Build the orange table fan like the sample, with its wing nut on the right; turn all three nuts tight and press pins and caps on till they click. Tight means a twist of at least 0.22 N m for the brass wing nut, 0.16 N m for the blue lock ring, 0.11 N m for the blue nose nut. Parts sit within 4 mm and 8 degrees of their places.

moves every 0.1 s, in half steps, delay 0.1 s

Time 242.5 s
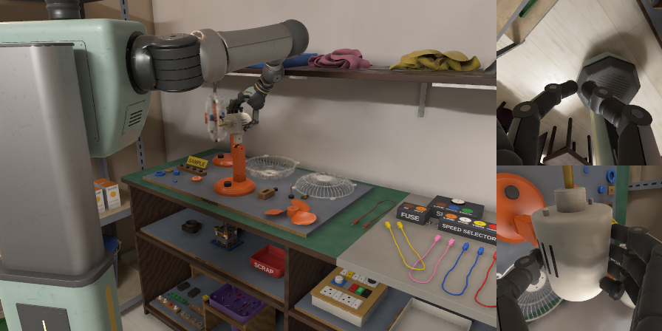C518 R492576618446578531441438552065t500454644i523538647m500537647r477536647e529503518 L324604573499600499600501506003t500511645i523397629m500491646r477397629e282485532

hold
hold
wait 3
R500494494
hold
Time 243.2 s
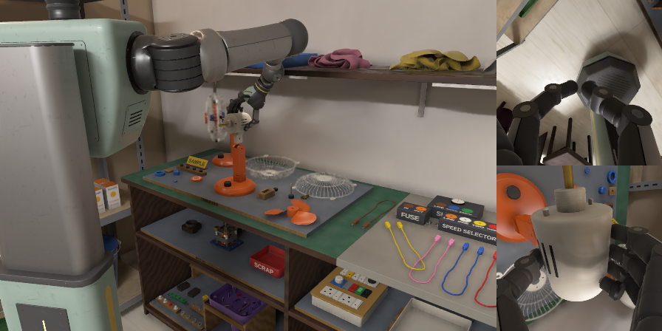C518 R492576617446578530440439551065t500454644i523538647m500537647r477536647e529503518 L324604573499600499600501507003t500511645i523397629m500491646r477397629e282485532

hold
hold
R499506499
R499516499
R500516497
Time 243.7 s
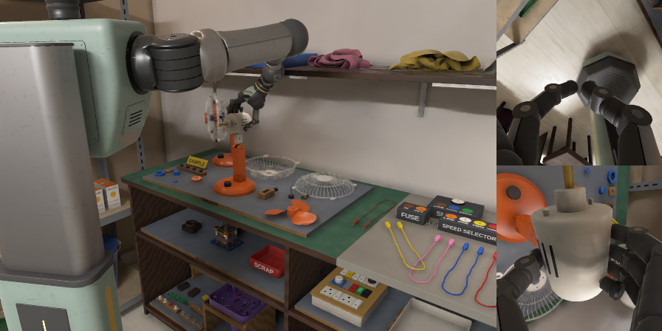C518 R492577617446578530440439551065t500454644i523538647m500537647r477536647e529504518 L324604573499600499600501507003t500511645i523397629m500491646r477397629e282485532

R500508497
R500508494
R502510496
hold
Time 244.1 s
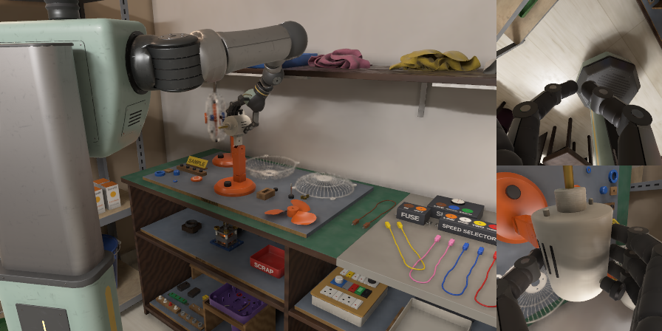C518 R491578617446578531440438551065t500455644i523538646m500537647r477536647e528504519 L324604573499600499600501507003t500511645i523397629m500491646r477397629e282485532

hold
Rt500541489
hold
hold
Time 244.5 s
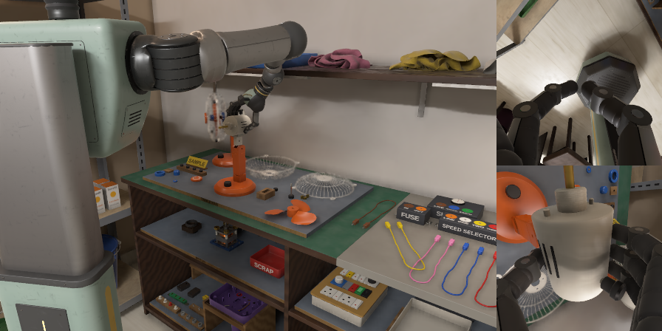C518 R492578618446578531440438551065t500455644i523539646m500538647r477537647e528504519 L324604573499600499600501506003t500511645i523397629m500491646r477397629e282485533

R502506496
R502502496
R502498496
R500494494
